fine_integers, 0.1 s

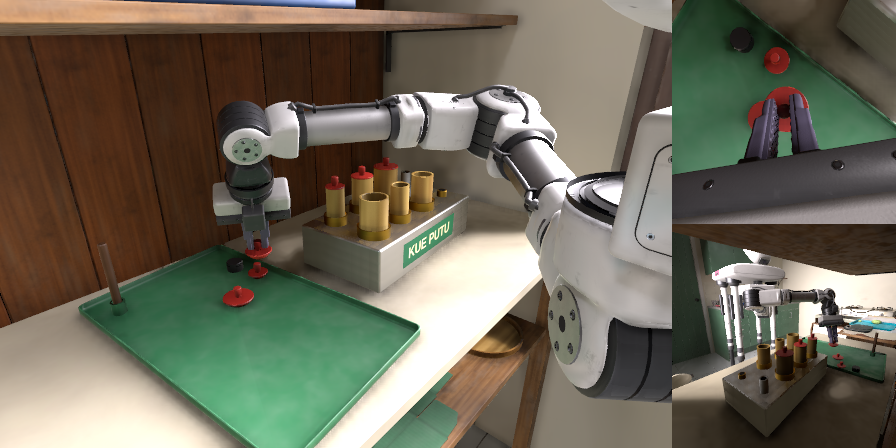R 767 74 112, 40 -19 -90, -42 -91 0, 13. Base. Camera 154 345 420, 75 -53 -40, -59 -81 -3
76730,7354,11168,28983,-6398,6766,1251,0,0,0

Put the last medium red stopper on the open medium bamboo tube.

73378,3912,13830,28971,-6411,6660,0,2,1,0
